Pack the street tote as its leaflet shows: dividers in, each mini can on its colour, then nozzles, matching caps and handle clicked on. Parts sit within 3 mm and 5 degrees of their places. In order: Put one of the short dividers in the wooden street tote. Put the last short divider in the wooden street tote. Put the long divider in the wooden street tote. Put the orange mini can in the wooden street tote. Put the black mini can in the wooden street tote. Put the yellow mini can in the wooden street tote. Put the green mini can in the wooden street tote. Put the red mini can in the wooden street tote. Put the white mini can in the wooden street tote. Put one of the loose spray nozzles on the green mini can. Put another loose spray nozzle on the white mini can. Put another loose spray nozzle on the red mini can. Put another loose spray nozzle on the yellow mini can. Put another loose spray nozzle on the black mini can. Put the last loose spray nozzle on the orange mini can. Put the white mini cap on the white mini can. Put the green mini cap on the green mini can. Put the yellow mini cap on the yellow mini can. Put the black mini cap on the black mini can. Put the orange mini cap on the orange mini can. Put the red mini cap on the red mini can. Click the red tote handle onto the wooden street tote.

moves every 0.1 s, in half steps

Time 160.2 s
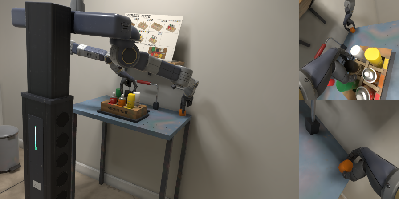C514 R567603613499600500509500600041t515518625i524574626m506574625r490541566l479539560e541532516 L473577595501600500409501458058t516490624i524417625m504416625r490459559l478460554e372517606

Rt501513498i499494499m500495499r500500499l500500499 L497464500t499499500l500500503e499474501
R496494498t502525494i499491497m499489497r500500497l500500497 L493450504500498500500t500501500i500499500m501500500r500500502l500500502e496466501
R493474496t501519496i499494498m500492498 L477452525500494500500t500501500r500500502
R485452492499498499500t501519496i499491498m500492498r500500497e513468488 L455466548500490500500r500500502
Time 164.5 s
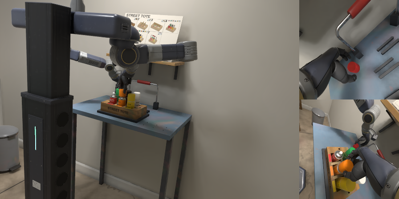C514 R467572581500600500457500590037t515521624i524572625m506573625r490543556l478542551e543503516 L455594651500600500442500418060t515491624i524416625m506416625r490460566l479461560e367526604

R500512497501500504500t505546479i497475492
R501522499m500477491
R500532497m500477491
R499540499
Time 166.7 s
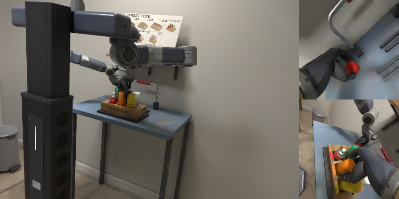C514 R467578581498600500457499591059t514510624i524584625m505583624r490540561l479539555e544509515 L455602654500600500443499418041t515483625i524427625m506427625r490460566l479461560e370530603

R503462500503502500500r500500502l500500502 Lt501487498i499504499m500504499r500500499l500500499
R507450502506504500500t501506500i500495500m501496500r500500505l500500504e503470486 L500496497t502474494i499510498m499510497r500500497l500500497
R521456511514512500500m500495500r500500504e508482476 L499476493t503465489i499516496m499515494l501500497
R533470521523520501500i500495500m500495500 L498452486500504500500t502468490r500500497
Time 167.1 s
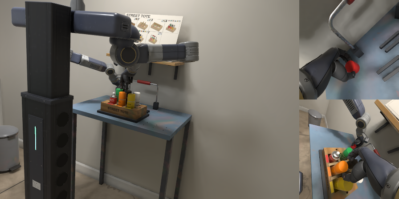C514 R470569582498600506462494592051t515514624i524579625m506580625r490540565l478539559e545504512 L455600654500600500443499418036t516479624i524428625m506428625r490460563l479461557e369529603

R539480524528524501500t500503500i499499500m500499500 L493438460500508500500t502468490i498519495m500518494r500500497l501499497
R540482525530526500500t500513499i499494500m500494499r500500498l501500499 L491434435500512500500e458466499
R540482525528526498500t500504500i500498500m500498500r500501500l501500500 L490432422500516500500r500500497l500500498e456460497
R539482527528524498500t501515497i499492499m500491498r500500498l500500498 L487432419500516500500t503468489r500500497l500500498e459462494
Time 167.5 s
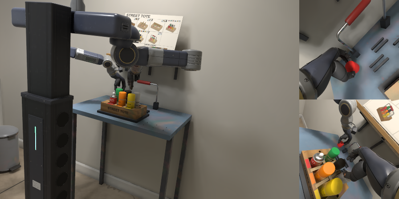C514 R479564589501596527480474594037t515523624i523574625m506575625r490540565l479539559e548514505 L454586642500600500436500423034t515479624i524430625m506430625r490460560l479460554e361522603

R543484531530524500500t500494501i500502501m500502501r500500501l500500501 L487434419500516500500e466460493
R546488531530524500500i500503501 L487434419499518501500
R551490534528526498500 L490432419499518501500r500499498l500499498
R554492540528526498500e488568487 L490436416497518500500
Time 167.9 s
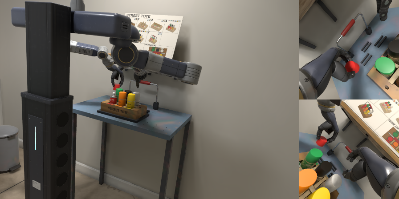C514 R489561597509588546497454589043t515518624i523576626m506576625r490540566l479539560e547528500 L451571625500600501426500432033t515478624i524430625m506430625r491460558l479460553e353513601

R558496544530524500500e483566488 L493446411497520500500
R561498547530524500500e478570488 L497456407499524501500r499499499l500499499e489472494
R566500550528524498500e472572493 L503474401500530500500e497482497
R570502552528526498500e467568500 L509494398500534500500e504496502
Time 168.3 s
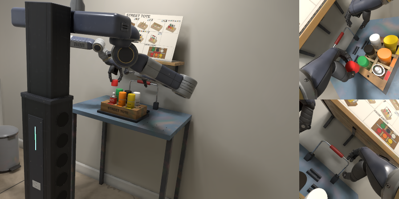C514 R504560609519576562512436576044t515517625i523576626m506577626r490540566l479539560e542543497 L450562604500600501415500447033t515478624i524430625m506429625r490459556l478459551e350507600

R570504555530524500500e463566507 L512514404499532501500r500498499e514510506
R566504553528522498500e463558513 L511528418497528500500e518518508
R552504541523518498500e468544519 L506538451499518499500
R536502529518514499500e477528516 L502542482
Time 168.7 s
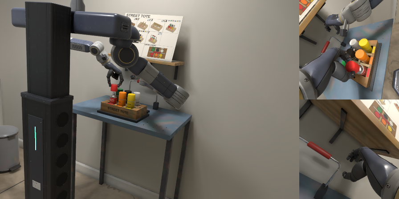C514 R518561621531563571523423559044t515517625i523576626m506577626r490540566l479539560e535555499 L453567588500600500406500465034t515478624i524430625m506429625r490457556l478459551e352511601

R519500515e485514511 L499526496
L499508499500500500500
hold
hold
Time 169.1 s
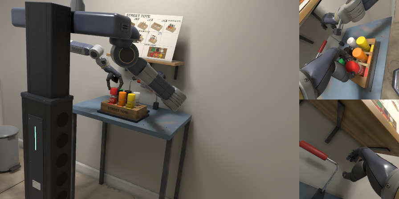C514 R521561623533560573525420555044t515517625i523576626m506577626r490540566l479539560e533557500 L453571587500600500406500466035t515480624i525430625m506429625r490457556l478459551e353513601

R499498499
hold
R499498499500502500500
hold
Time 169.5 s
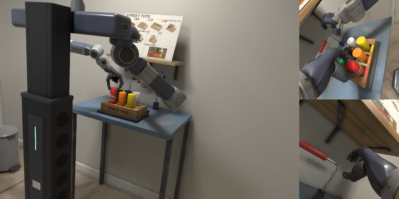C514 R521561623533560573525420555044t515517625i523576626m506577626r490540566l479539560e533557501 L453571587500600500406500466036t515480624i525430625m506429625r490457556l478459551e353513601

hold
L500506500t504460485i496520494m500519492
L503514500t505453480i496524492m499523490
L501522499t505452479
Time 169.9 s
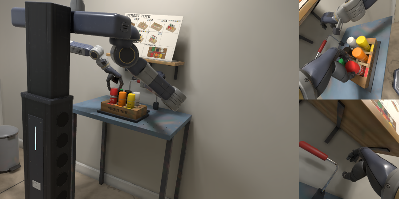C514 R521561623533560573525420555044t515517625i523576626m506577626r490540566l479539560e533557501 L453573588500600500406500466036t515480624i524429625m506429625r490457556l478459551e353514601

L499532499t506452478m500524489
L499540499499500499500i496525491
L497550500
L496550498
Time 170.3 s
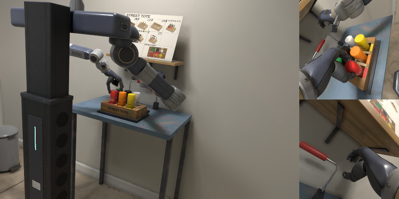C514 R521561622533560573525420554044t515517625i523576626m506577626r490540566l479539560e533557501 L454576588502600500406502466036t515481624i524431625m506430624r490457556l478459551e353519601

Li498523492m499521492
hold
hold
hold
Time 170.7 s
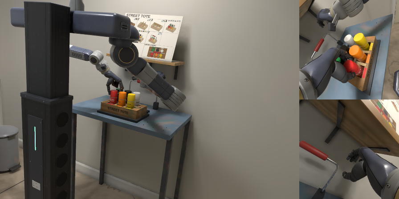C514 R521561623533560573525420554044t515517625i523576626m506577626r490540566l479539560e533557501 L454579588502600500406502466036t515482624i526432624m506431623r490457556l478459551e353520601

hold
L496524498t502472493i497511497m500511497
L496518498t500501500i500501500m500501500
L496512498t500502500i500499500m500499500e504494502
L496506498t500502500i500497500m500498500e501492501
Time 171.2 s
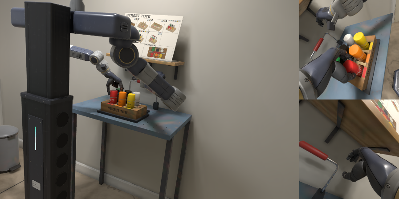C514 R521561623533560572525420555044t515517625i523576626m506577626r490540566l479539560e533557501 L454580588500600500406500466040t515485624i526431624m506430623r490457556l478459551e353519601

L497494497t500502500i500496500m500497500
L496488496t500506500i500492501m500491501r500501502l500501501
L497488497t500507500i499489501m500488502r500504503l500502505
L500490497t500504500r500501505
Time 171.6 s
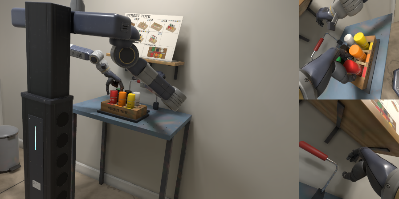C514 R521561623533560573525420554044t515517625i523576626m506577626r490540566l479539560e533557501 L453578588500600499406500466053t515490624i526422625m506421624r490459557l478460552e353518601

L500486497t500500501m500497501r500501504
L499480499t500498500i499498500r500499505l501500502
L496466501m500501500r500501505l501500502
R496498498 L487454501500498500500
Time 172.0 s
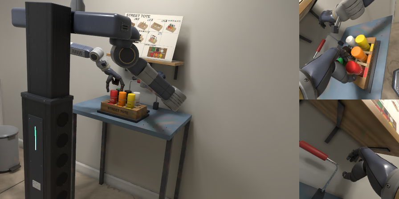C514 R521561623533560573525420555044t515517625i523576626m506577626r490540566l479539560e533557501 L453573588500600499406500466057t515490624i524417625m506418625r490459563l479461556e352515601

R473496503 L457456513501494501500m500499500r500500502l500500502
R446492510 L428466526501490501500r500500501l500500502e421468462
R419486519e478502556 L410474532500488500500e406474443
R402484524e471504571 L406478534500488500500e405484430
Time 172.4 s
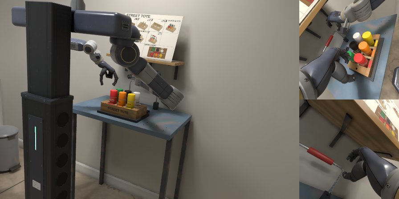C514 R511559625533560573525420554044t515517625i523576626m506577626r490540566l479539560e530557508 L439565593500600500409500459057t515489624i524417625m506417625r490460566l478461559e337508593

R399490529e462504579 L410480532500488500500e413492425
R413494533e458498575 L416480530500488500500e426492427
R448508535 L434486523500490500500e444498437
R483518535 L454490515499492501500l500500501e466496458
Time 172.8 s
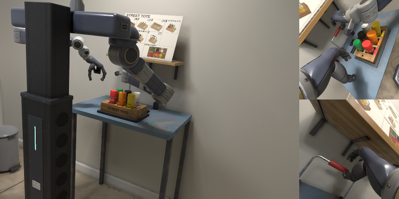C514 R492559633534560572525420555044t515517625i523576626m506577626r490540566l479539560e522558523 L421561600500600500413500451057t515489624i524417625m506417625r490460566l479461559e320507577

R501514521 L479494506
R504506504
R503500497
L500500497
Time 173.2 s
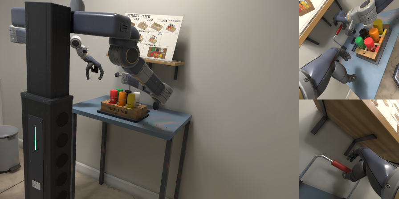C514 R493561636534560572526420555044t515517625i523576626m506577626r490540566l479539560e521557525 L418561601500600499413500450057t515489624i524417625m506417625r490460566l478461560e318507574

hold
hold
L500498497
hold
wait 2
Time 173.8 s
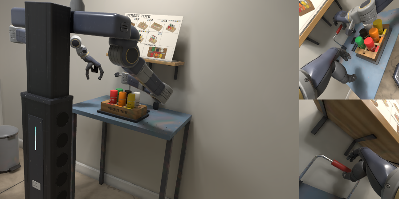C514 R493561636533560573525420555044t515517625i523576626m506577626r490540566l479539560e521557525 L418561601500600499413499450057t515489624i524417625m506417625r490460566l478461560e318506574

R505506509
R509514519t500506500i500495500m500495500
R511518523500502500500i500494500
R512518522t500506500i500494500m500494500
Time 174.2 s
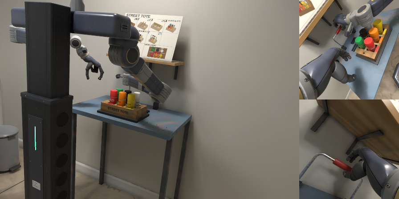C514 R494565641534560572526420555035t515522625i523572626m506572626r490540566l479539560e520557526 L418561601500600499413499450057t515489624i524417625m506417625r490460566l478461560e318506574

R509516519t500505500i500494500m500494500
R508512514t500504500i500494500m500494500
R507506507t500504500i500494500m500494500
Rt499505500i500494500m500494500
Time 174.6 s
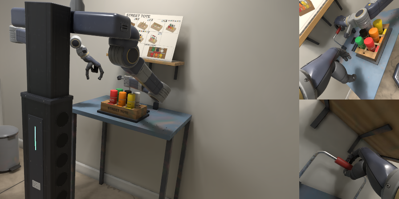C514 R496567644534560572526420554023t516527625i523565626m506565626r490540566l479539560e518557528 L418561601500600499413499450057t515489624i524417625m506417625r490460566l478461560e318506574

Rt499505500i500494500m500494500
Rt500501499i500498499m500499499
R500500497t501514496i499493497m500494497r500500499l500500499
Rt503528490i498487495m499488494r500500497l501500497
Rt504537484i497482493m499483492
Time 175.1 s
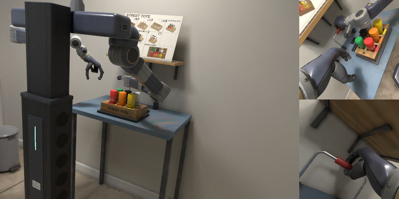C514 R496567644534560572526420554019t515528624i524562625m506563625r490540565l479539559e518557528 L418561601500600499413499450057t515489624i524417625m506417625r490460566l478461560e318506574

R500496497r500500497l501501497
R500480497i497481493m499483492r500500497l501500497
R500462497i498481493
R502448496r500500497l500500498e512478510
